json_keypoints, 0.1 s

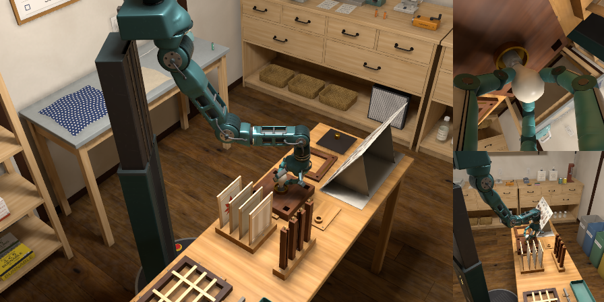R 437 7 110, -51 23 -83, -78 29 56, 38, tips 0 -28 152, 22 13 152, -24 14 152. Base. Camera 342 -1400 1407, -6 77 -63, 100 4 -5
{"arm": {"points": [497.5, -20.1, 209.3, 459.2, -1.0, 93.5, 413.9, 15.9, 125.9], "thumb": [0.0, -28.2, 151.7], "index": [22.4, 12.9, 152.0], "middle": [-24.4, 14.1, 152.3]}, "base": [0.0, 0.0, 0.000]}

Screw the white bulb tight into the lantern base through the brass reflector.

{"arm": {"points": [490.8, -32.3, 208.3, 452.0, -2.8, 96.5, 421.3, 16.4, 120.8], "thumb": [0.0, -17.3, 147.9], "index": [6.9, 4.0, 145.1], "middle": [-8.4, 4.1, 144.3]}}
